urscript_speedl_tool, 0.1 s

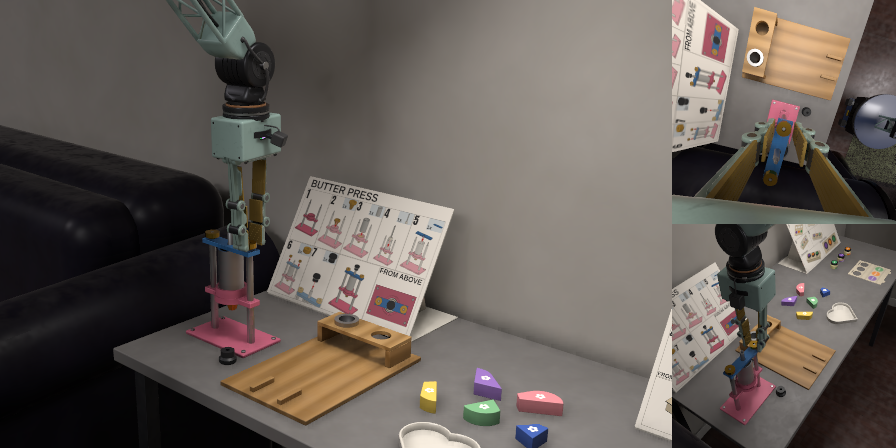R -167 518 1612, 1 100 0, -57 0 -82, 37. Camera 1539, 0 29 96, 100 -1 0

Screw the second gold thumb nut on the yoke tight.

speedl(in_tool([-0.001, 0.000, -0.004, 0.00, -0.04, -1.48]), a=5)
rq_move(201)
